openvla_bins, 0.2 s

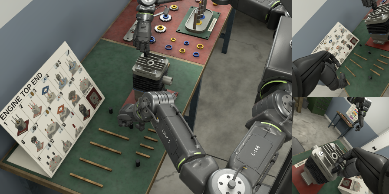R -1 -174 1416, -2 71 70, -14 70 -70, 0, tips 4 31 104, 22 45 105, 6 38 58, -8 35 52, -18 34 47. L -40 88 1128, 0 68 73, 79 45 -42, 11, tips 14 -23 91, 14 -56 92, 5 -36 62, -8 -34 55, -18 -33 50. Base. Camera 1954, 1 -68 -73

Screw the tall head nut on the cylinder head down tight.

128 128 128 128 128 128 1 131 128 128 127 127 127 128 128 128 128 128 128 128 128 128 128 128 128 128 128 128 33 128 128 128 128 128 128 128 128 128 128 128 128 128 128 128 128 128 128
